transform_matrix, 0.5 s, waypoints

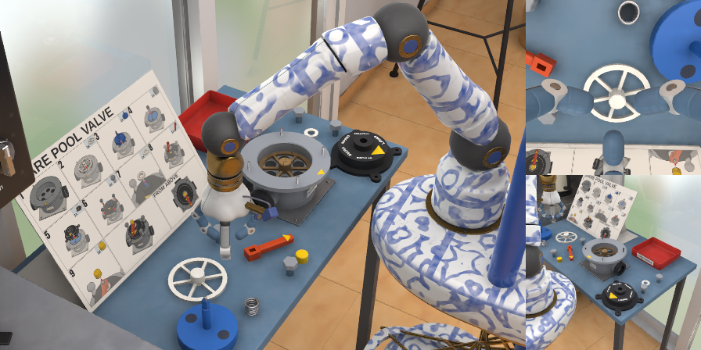R 395 368 133, 1 0 -100, 51 86 0, 35, tips 0 -25 132, 22 13 133, -22 13 133. Base. Camera -188 1262 1195, 38 -66 -64, -87 -49 0
matrix: -0.859 0.511 0.009 0.395 0.511 0.859 0.000 0.368 -0.008 0.004 -1.000 0.133; gripper: 0.035; thumb: 0.000 -0.025 0.132; index: 0.022 0.013 0.133; middle: -0.022 0.013 0.133
base: 0.000 0.000 0.000

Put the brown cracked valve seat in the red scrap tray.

matrix: -0.855 0.519 0.000 0.427 0.519 0.855 -0.005 0.173 -0.003 -0.004 -1.000 0.127; middle: -0.022 0.013 0.132
